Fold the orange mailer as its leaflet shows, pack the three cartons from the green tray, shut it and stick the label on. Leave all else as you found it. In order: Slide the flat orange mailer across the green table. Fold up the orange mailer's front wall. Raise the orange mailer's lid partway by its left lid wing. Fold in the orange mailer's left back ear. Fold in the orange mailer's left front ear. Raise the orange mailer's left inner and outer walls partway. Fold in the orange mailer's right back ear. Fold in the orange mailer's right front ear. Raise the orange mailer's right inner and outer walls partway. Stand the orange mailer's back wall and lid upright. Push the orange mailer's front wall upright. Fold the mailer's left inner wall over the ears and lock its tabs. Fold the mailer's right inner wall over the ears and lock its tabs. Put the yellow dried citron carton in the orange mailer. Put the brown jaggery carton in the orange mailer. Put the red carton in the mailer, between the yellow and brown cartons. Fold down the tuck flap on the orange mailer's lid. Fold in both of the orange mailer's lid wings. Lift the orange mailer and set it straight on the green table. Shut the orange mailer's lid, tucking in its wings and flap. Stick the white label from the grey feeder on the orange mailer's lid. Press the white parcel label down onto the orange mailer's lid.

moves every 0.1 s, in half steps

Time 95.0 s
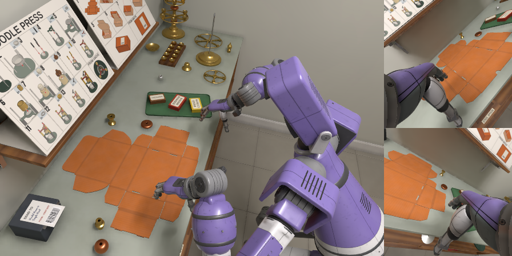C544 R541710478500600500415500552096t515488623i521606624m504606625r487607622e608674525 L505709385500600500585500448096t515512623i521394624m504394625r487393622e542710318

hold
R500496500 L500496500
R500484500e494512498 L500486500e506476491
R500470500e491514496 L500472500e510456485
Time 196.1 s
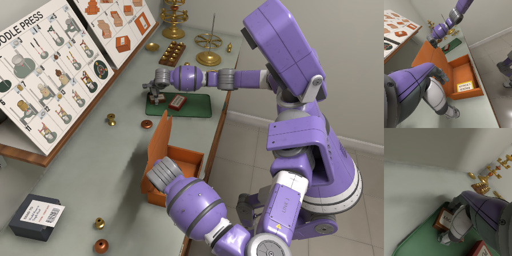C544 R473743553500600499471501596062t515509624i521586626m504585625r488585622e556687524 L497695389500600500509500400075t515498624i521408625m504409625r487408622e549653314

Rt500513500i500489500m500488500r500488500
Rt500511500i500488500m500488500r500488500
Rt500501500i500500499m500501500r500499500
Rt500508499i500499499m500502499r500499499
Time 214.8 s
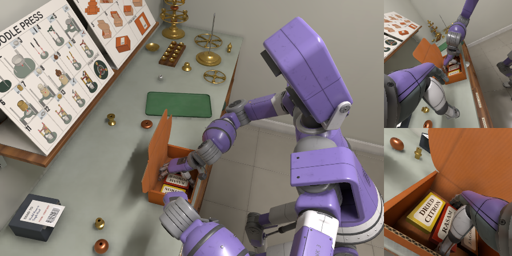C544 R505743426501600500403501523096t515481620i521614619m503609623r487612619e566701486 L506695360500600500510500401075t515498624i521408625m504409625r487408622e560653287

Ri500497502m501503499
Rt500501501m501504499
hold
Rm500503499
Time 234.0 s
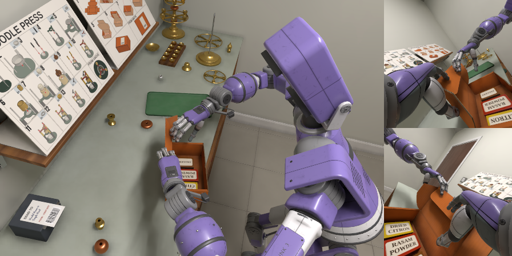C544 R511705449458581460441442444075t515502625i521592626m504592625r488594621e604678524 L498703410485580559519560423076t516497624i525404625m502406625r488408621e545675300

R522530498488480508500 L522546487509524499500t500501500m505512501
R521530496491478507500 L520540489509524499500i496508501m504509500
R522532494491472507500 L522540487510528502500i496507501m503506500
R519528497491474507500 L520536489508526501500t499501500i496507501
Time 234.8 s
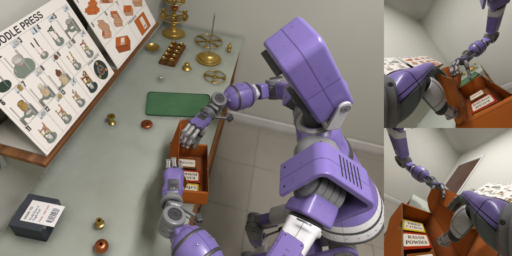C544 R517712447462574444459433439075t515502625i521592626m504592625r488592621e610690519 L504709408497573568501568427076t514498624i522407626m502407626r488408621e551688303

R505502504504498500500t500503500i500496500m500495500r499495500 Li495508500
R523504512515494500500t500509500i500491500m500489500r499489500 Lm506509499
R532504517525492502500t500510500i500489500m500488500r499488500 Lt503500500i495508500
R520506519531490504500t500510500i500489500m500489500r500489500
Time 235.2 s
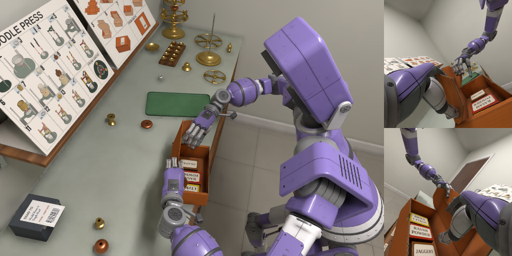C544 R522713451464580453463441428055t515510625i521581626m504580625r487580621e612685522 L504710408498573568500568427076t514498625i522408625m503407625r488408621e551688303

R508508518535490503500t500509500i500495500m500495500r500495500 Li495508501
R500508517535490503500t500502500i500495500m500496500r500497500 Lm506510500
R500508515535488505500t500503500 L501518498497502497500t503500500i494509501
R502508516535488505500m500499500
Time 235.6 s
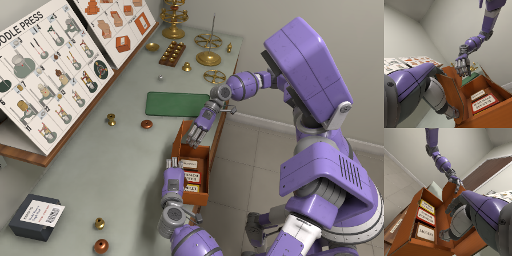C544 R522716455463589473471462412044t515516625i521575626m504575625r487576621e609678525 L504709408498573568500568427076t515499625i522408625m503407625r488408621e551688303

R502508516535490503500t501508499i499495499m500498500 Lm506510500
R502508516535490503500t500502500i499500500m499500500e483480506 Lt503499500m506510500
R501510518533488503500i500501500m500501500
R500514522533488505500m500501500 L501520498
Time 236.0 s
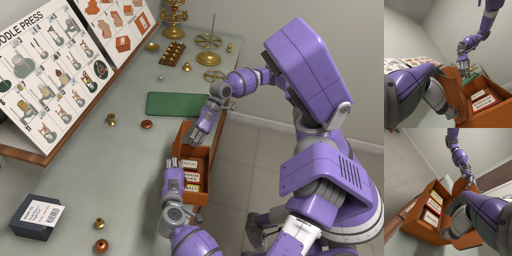C544 R523718460462592494480486403040t515519625i521574625m504575625r487576621e606675526 L504709408498573568500568427076t515499624i522408625m503408625r488408621e551688303

R497528523530486506500t500504500i500496500m500495500r500495500
R494546526524486505500t500507499m500498500 Li493509501m506511500
R493562523514490503500t500502500i500498500m500499500r500499500
R496572511t500503500i500498500m500499500r500498500 Li493509500m507511500
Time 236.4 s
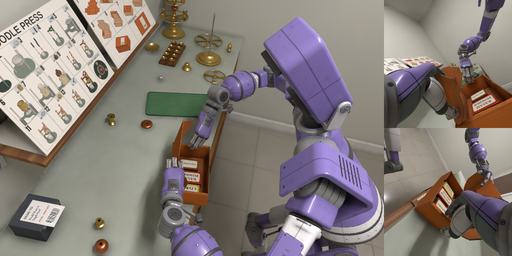C544 R522729465459591504489500401033t515523624i521571626m504573625r487572621e605677525 L504709408497573568500568427076t515499624i522408626m503408625r488408621e551688303

R499560502502498501500t501510498i500494499m500496499 Lt503498500i493509500
R500528500t500501500i500499500m500499500
Rt500497500m500499500 Lm507511499
Ri500502500
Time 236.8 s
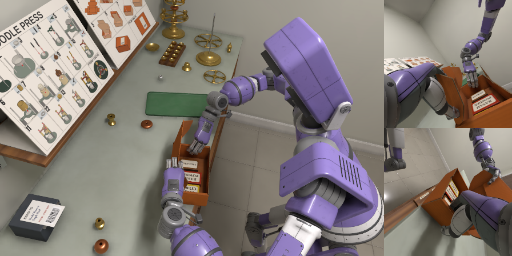C544 R522734465458591505489500401030t515525624i521570625m504570625r487570621e605680524 L504709408497573568500568427075t515498624i522408625m503408625r488408621e551689303

Rt500503500i500499500m500495500r500495500
Rt500504500i500499500
Rt500504500m500501500r500501500
Rt500503500 Li492509500
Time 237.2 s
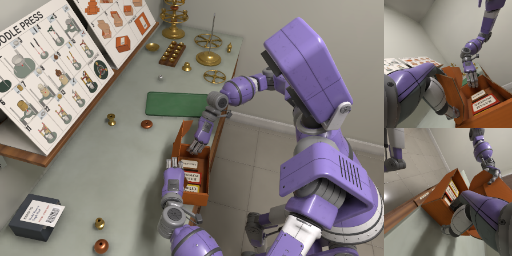C544 R522734465458591505489500401026t515529624i521569625m504570626r487570622e605680524 L504709408498573568500569427075t515498624i522408625m503408625r488408621e551689303

Rt500503500i500501500m500501500
Rt500503500 Lt502498501
Rt500503500 Lm508511500
hold
Rt499503501i500499500 Lm508511499
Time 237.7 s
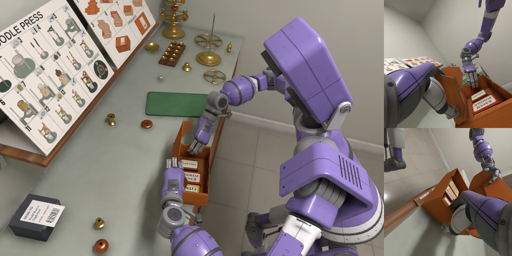C544 R522734465458591505489500401023t516533624i521570626m504571626r487571622e605680524 L504709408498573569500569427075t516498625i522408625m503408625r488408621e551689303

Lt501498500
Rt500504500
Rt500506500
Li491509500
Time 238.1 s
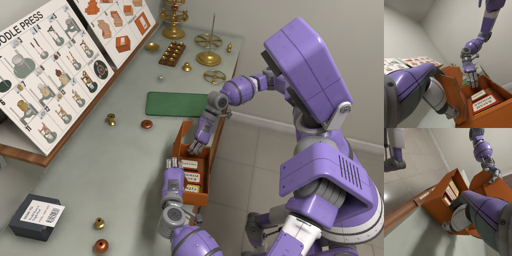C544 R522734465458591505489500401018t515537625i521570626m504571626r487571622e605680524 L504709408498573569500569427075t515498625i522408625m503408625r488408621e551689303

Rt500505500 Lm509511499
Rt500504498i500496499m500497499
Rt501511495i500492498m500495498r500498500
Rt502518492i500487497m500492498r500497499
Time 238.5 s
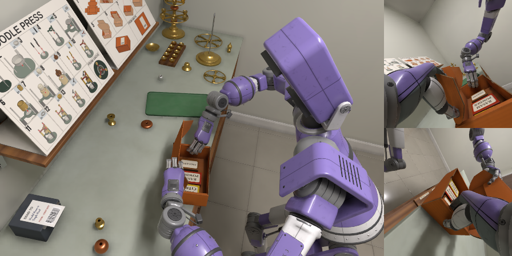C544 R522734465458591504489500401009t515545623i521569625m504569625r487570622e605680524 L504709408498573569500569427075t515498625i522408625m503408625r488408621e551689303

Rt503522489i499484495m500491497r500496499 Lt501499500m509512500
Rt503519490
hold
R497500501i500485496 Lm509512499
Li490509500
Lt500498500
hold
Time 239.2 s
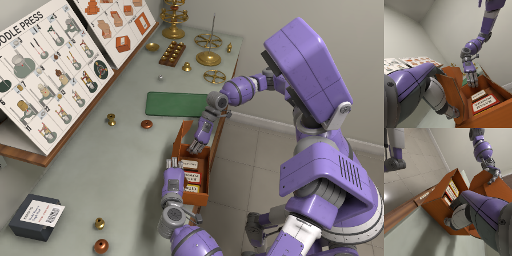C544 R522735465459591504489500401004t516548622i521567625m504568625r487569621e605680524 L504709408498573569500569427075t515498624i522408625m503408625r488408621e551689303

Lm510512499
Lt501499500
hold
Lm510513499
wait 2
L501512496
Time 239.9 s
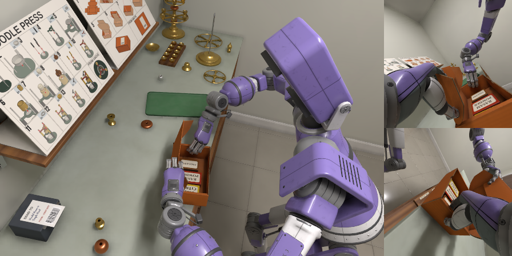C544 R522735465459591504489500401004t516548622i521567625m504568625r487569621e605680524 L504709408498573568500568427075t515498624i522408625m503408625r488408621e551689303

L503498493i489509499
L506480485
L510466476
L510456470t500501500i489505499m510508498
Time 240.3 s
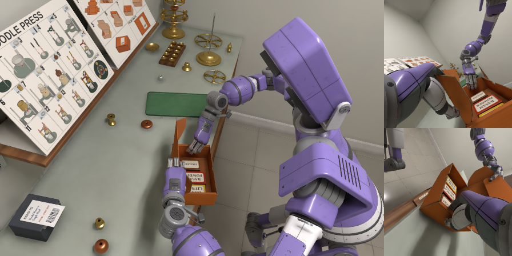C544 R522734464458591504490499401005t514547622i521566625m503569625r487572621e605680524 L506705405499574567501567426069t516497624i521413626m504415626r488408621e552685301

L506450468i489503499m510505498
L502442458i489502499m510503498
Rr501496499 L499432439i488502499m510500499e525444460
L495436438m511498499e528444462
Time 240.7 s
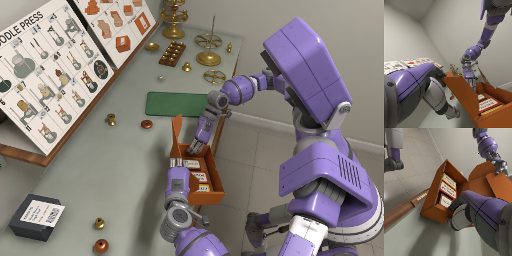C544 R521732463456590502491498400005t511549621i521566625m503571625r487576622e604680524 L508695396501576565501565424070t515498624i521406626m506420625r488408621e555676294

Rt507518491r501495499 L493460463m510493500
L493480484i489508499m510491500
Li491508499m509488500
Li499503500m501490500
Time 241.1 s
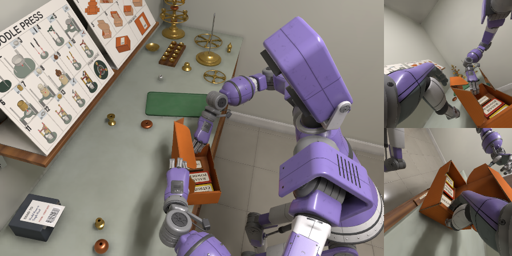C544 R522735465458591504490500401005t512547622i521565625m504570625r488574621e605680524 L507691393499574567501567426071t515498624i518409625m509415625r488408621e557672292

L500502500i502501500m496491500
Li504498500m495496500
Li504499500
R501500498500502500500t506523488 Lm497500500
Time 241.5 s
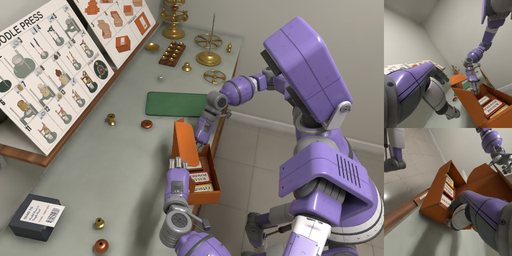C544 R522734465459591505489500401005t512547622i521565625m504570625r488574621e605680523 L507691393499574567501567426075t515498624i522409625m504408625r488408621e557672292

R496500494500514500500t507525486i499485495m501490497 Lm499500500
R489502489500530500500
R487500484502536501500
R487500480502536501500 Li499500500
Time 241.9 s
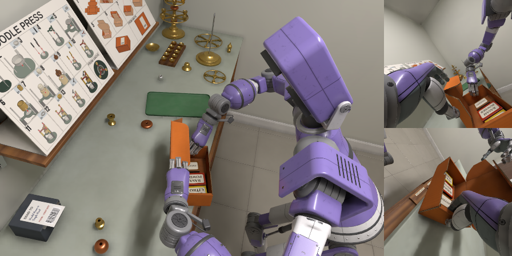C544 R520735463461591514469501405005t511547622i521564625m505570626r488575621e604682523 L507691393499574567501567426075t515498624i522409625m503408625r488408621e557673292

R485498479499536502500
R485498479499536502500 Lm501500500
R491498485499524502500t508526485i499488496
hold
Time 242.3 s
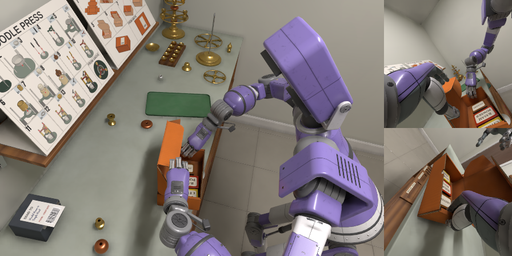C544 R518735460464591521451500413005t510546622i521563624m505570626r488576622e602688519 L507691393499574567501567426075t515498624i521409625m504408625r488408621e557673292

hold
R499500502500502500500
hold
R500498500502502501500 L497498501
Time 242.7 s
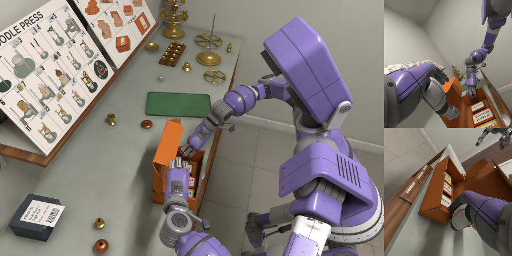C544 R518735460464591521450500413005t511547622i521564624m505570626r488575622e602688519 L507691393499574567501567426075t515498624i521409625m504408625r488408621e557673292

R500498500502504501500 L478490513509506499500
R500500500500508500500t509527485m499489496 L453480524516514498500
R498500499500510500500 L442476532518516499500
R496500500499510502500 L441476534518516499500
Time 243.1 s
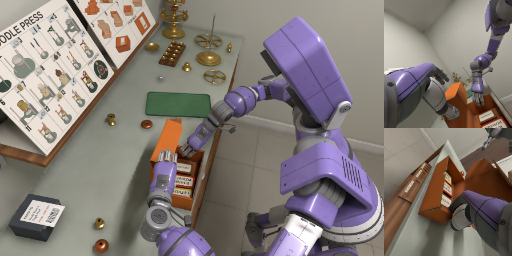C544 R517734460465591523446501416005t511547622i521564624m504570626r488575621e602689518 L497686399507566575495575434075t515498624i521409625m504408625r488408621e549682301

R498500499499512502500 L441474534520516499500e438530574
R498500499500510500500 L446476532518516499500
R498498499502506501500 L466484521512510498500
hold
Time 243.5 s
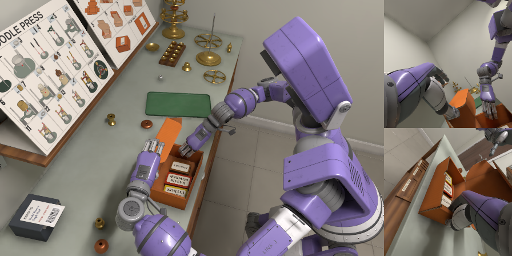C544 R517735460466591525441501419005t511547622i521564624m504570626r488574621e602691517 L488682405516557581490582444075t515498624i521409625m504408625r488408621e537686316

hold
hold
R500500500
hold
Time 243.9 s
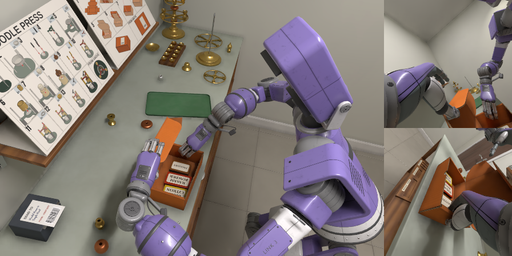C544 R517735460466591525441501419005t511547622i521564624m504570626r488574621e602691517 L488682404515557581490582444075t515498624i521409625m504408625r488408621e537686316

L503506510
L505520530500502500500
Rt510527484r499497500 L507530548500504500500
L504532553
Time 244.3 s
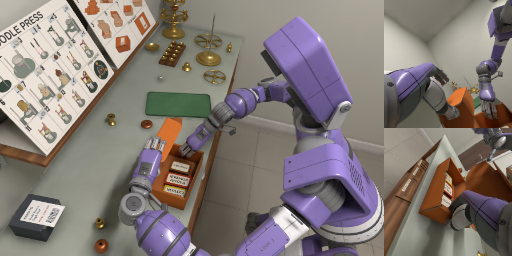C544 R517735460466591525441501419005t511547622i521564625m504570626r488575622e602691517 L489686412517557580489582444075t515498624i521409625m504408625r488408621e536689320

L504532553500502500500
L508532551500504500500e489514532
L507520542e490506524
L503492520
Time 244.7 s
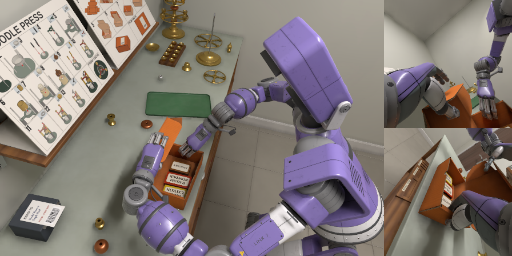C544 R517734460466591525441501419005t511547622i521564625m504570626r487575622e602691517 L491691422518557580488582444075t515498624i521409625m504408625r488408621e534692327

L500470504
L501464498
Rr500496499 L499464497
L498464499
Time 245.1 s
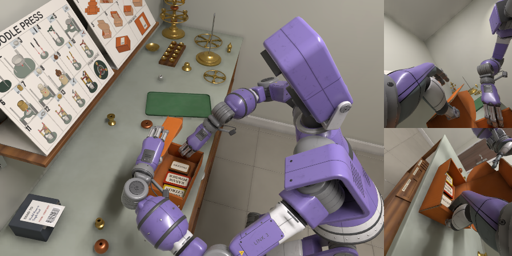C544 R517735460466591525441501419005t512547622i521565625m504569625r487574622e602691517 L491684422518557580488582444076t515499624i521409625m504408625r488408621e532690326

R500500500500500500500t505516492i500493498m500494498r500498500 L495460485t499499500
Rt500501500i500499500m500499500r500501500 L484454455
Rt499499500i499500500m500501500r500502500 L475458438496498500500e495464470
Rt500498500i500501500m500502500r500503500 L472470446487492501500t500499500e495456465
